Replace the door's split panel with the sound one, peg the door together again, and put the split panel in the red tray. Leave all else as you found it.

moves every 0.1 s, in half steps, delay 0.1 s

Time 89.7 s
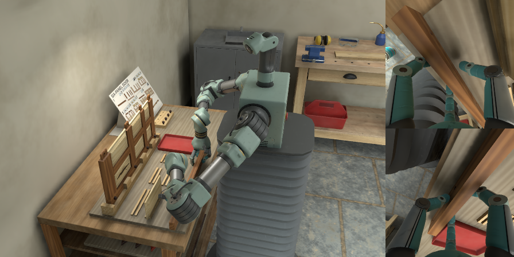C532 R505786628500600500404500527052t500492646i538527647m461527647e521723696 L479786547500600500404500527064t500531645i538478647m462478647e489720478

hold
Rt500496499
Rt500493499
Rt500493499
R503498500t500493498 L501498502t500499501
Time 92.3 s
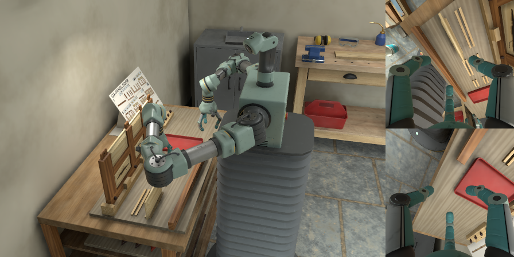C532 R517761677500600500404500526072t500456647i538522646m462522647e564695728 L456733563500600500403500526084t500550647i543475647m456474647e468690496

R521486577 L415402555
R514490556 L411408556
R509492537 L401424554e474440586
R507494523 L393446553
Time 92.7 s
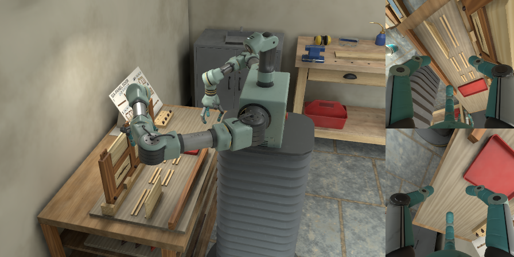C532 R520760688500600500403500526072t500456647i538522646m462522647e576691730 L441718573501600500403501526084t500550647i543475647m456474647e463677509

R505494512 L387472547
R504496505 L391490542
L406502531
L423504524
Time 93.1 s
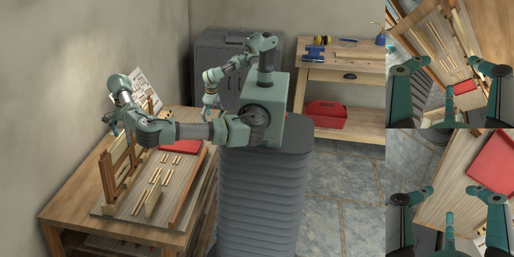C532 R520759690500600500404500526072t500456647i538522646m462522647e578690730 L423715581501600500403501526084t500550647i543475647m456474647e460671524

L443506517
L461504510
L480502504
L492498499
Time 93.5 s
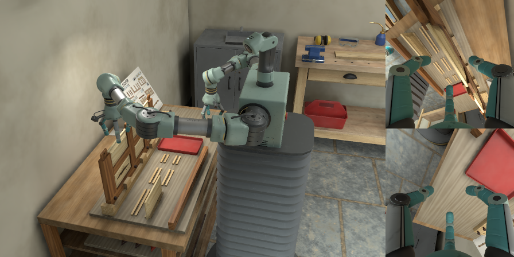C532 R520759690500600500404500526072t500456647i538522646m462522647e578690730 L414716584501600500403501526084t500550647i543475647m456474647e460670532

hold
hold
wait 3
R499496496 L502500496
hold
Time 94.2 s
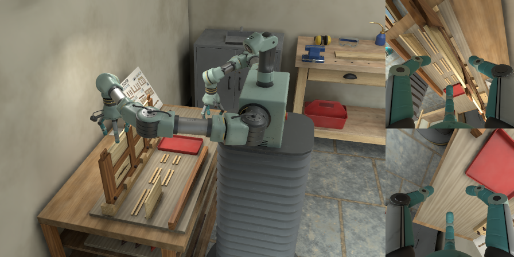C532 R520759690500600500404500526072t500456647i538522646m462522647e577690730 L414716584500600500403500526084t500550647i543475647m456474647e460670532

hold
L502498496
R502498496
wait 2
L503512495
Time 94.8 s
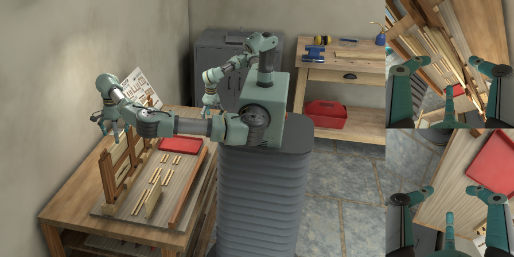C532 R520759690500600500404500526072t500456647i538522646m462522647e577691730 L414716584500600500403500526084t500550647i543475647m456474647e460671532

L503528495
L503544495
L500550497
L497550497501500502500
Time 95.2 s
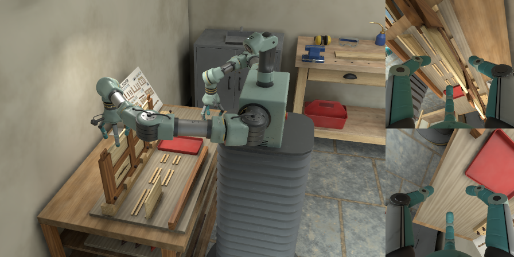C532 R520759690500600500404500526072t500456647i538522646m462522647e577691730 L414722584500600500403500526084t500550647i543475647m456474647e459675531

L494548500
L492538499
L489528499
L492514499
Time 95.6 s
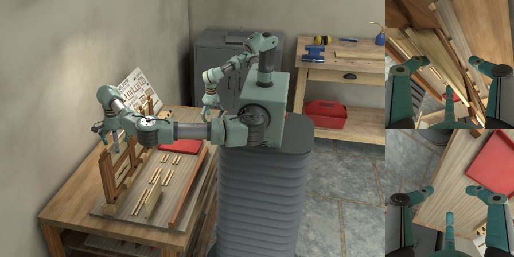C532 R520759690500600500404500526072t500456647i538522646m462522647e577691730 L412729584500600500403500526084t500550647i543475647m456474647e459679531

hold
hold
hold
Lt500490500
Lt500492502
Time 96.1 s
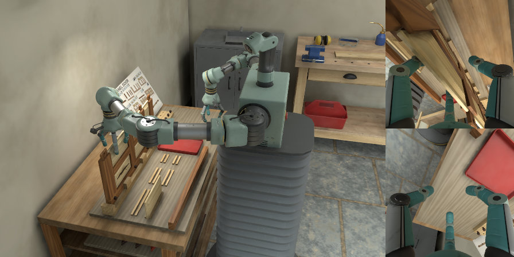C532 R520759690500600500404500526072t500456647i538522646m462522647e577691730 L411730584499600500403499526083t500548647i543475647m456474647e459680532

Lt500491502
Lt500487500
Lt500485498
Lt500485498
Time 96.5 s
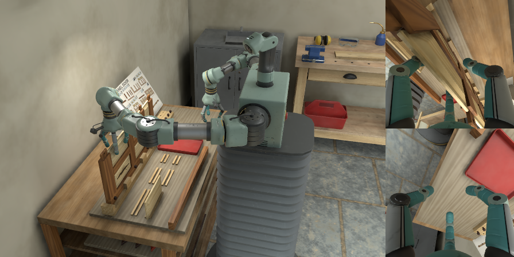C532 R520759690500600500404500526072t500456647i538522646m462522647e577691730 L411730584499600500403499526073t500532648i543475647m456474647e459680532

Lt500487498
Lt500488498
Lt500488497
Lt500488497
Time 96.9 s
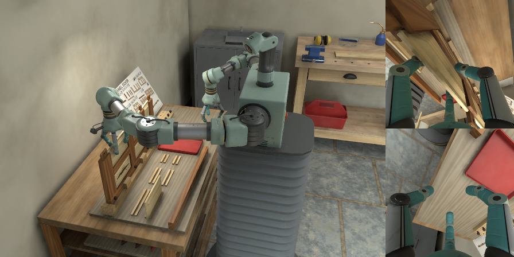C532 R520759690500600500404500526072t500456647i538522646m462522647e577691730 L411730584499600500403499526062t500517645i543475647m456474647e459680532

Lt500488496
Lt500488496
Lt500489496
Lt500490496
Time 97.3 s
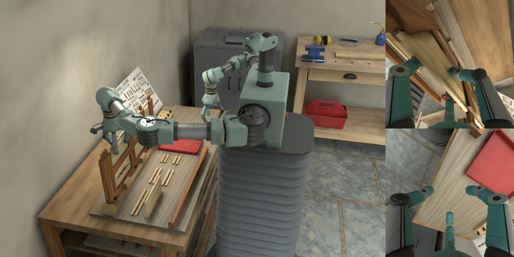C532 R520759690500600500404500526072t500456647i538522646m462522647e577691730 L411730584499600500403499526055t500504642i543474647m457474647e459680532

Lt500490496
Lt500490496
Lt500491497
Lt500487492
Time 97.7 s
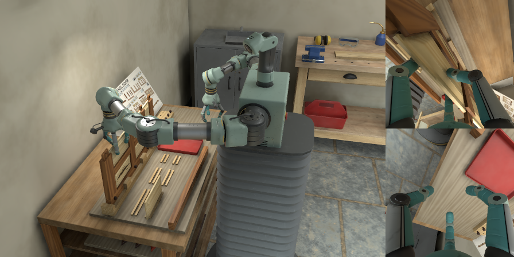C532 R520759690500600500404500526072t500456647i538522646m462522647e577691730 L411730584500600500403500526054t500500642i543471647m456471647e459680532

Lt500486491m500504500
Li500505500m500505500
Lt500489492i499507500m501507500
hold
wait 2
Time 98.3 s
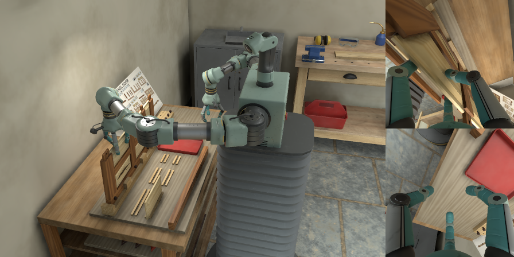C532 R520759690500600500404500526072t500456647i538522646m462522647e577691730 L411730584500600500403500526057t500498641i543469647m456469647e459680532

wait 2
L500496497
L499496498
L497496500
L499494498
L499478498
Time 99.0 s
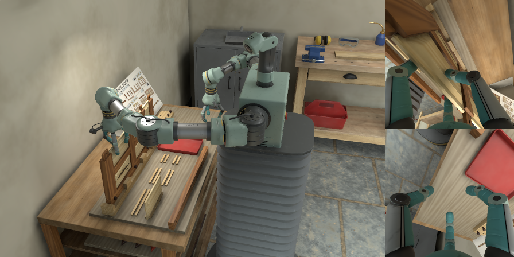C532 R520759690500600500404500526072t500456647i538522646m462522647e577691730 L410730585500600500403500526057t500498641i543469647m456469647e459680533

L500456497
L502424496
L503400497
L506390498
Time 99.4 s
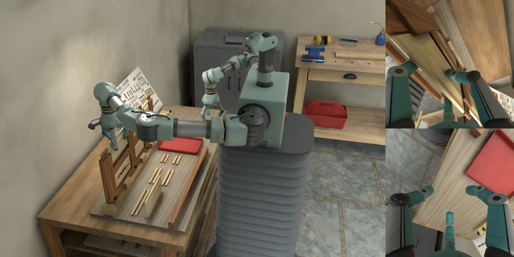C532 R520759690500600500404500526072t500456647i538522646m462522647e577691730 L410721585500600500403500526057t500498641i543469647m456469647e459673534

L506388498
L507392496
L515398495e512442524
L545424490
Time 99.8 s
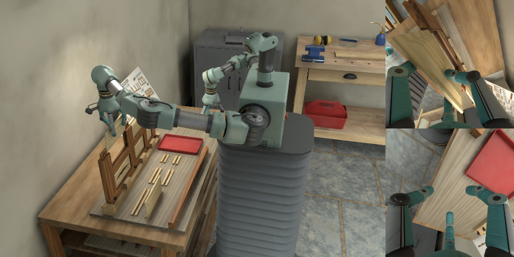C532 R520759690500600500404500526072t500456647i538522646m462522647e577691730 L411703585499600500403499526057t500497640i543469647m456469647e461661537

L579450487
L606486488
L621514499
L615548522
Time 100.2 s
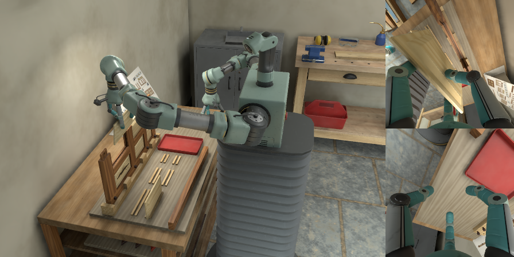C532 R520759690500600500404500526072t500456647i538522646m462522647e577691730 L425698584499600500403499526057t500497640i543469647m456469647e462661526

L597572545
L578594562
L560604570499500496500
L545614567499500493500e489592554
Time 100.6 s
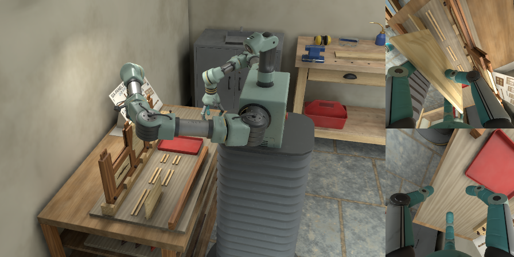C532 R520759690500600500404500526072t500456647i538522646m462522647e577691730 L440713593499600500403499526057t500497640i543469647m456469647e460673528

L530618559499500493500e495596555
L519624552499500490500
L512628548499500490500
L508630543499500490500
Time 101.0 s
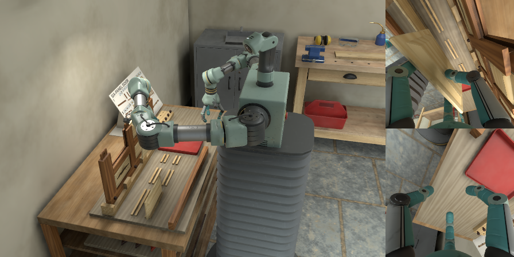C532 R520759690500600500404500526072t500456647i538522646m462522647e577691730 L444734603505600499403505526057t500497640i543469647m456469647e459688536

L506632537499500493500
L504630526499500496500
L503624516e517570525
L502610506
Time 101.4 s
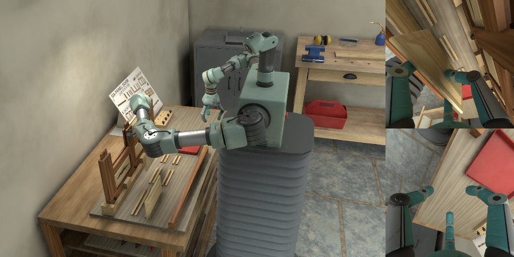C532 R520760690500600500404500526072t500456647i538522646m462522647e577691730 L444757608508600498404509526057t500497640i543469647m456469647e462702542

L503592500
L503570497
L503548497
L502528496
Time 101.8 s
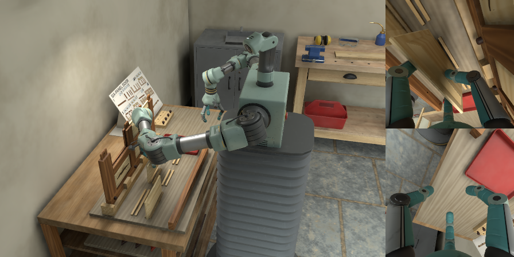C532 R520759690500600500404500526072t500456647i538522646m462522647e577691730 L444771609508600498404509526057t500497640i543469647m456469647e464710543

hold
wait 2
L502496499
hold
hold
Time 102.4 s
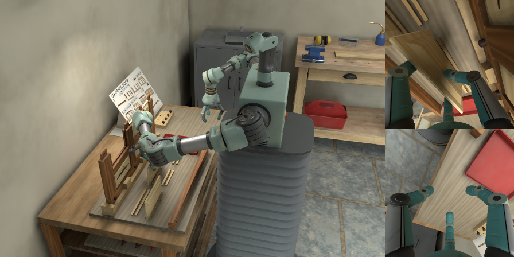C532 R520759690500600500404500526072t500456647i538522646m462522647e577691730 L444773609508600498404508526057t500497640i543469647m456469647e464711544

L502496499500500497500
L500500497500500494500
L500506497498500491500
L500510497499500493500
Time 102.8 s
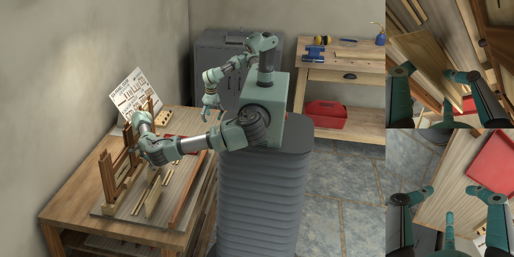C532 R520759690500600500404500526072t500456647i538522646m462522647e577691730 L444773609511599498404511526057t500497640i543469647m456469647e465711544

L503510497
L503510497501500502500
L505510496501500504500
L505510496
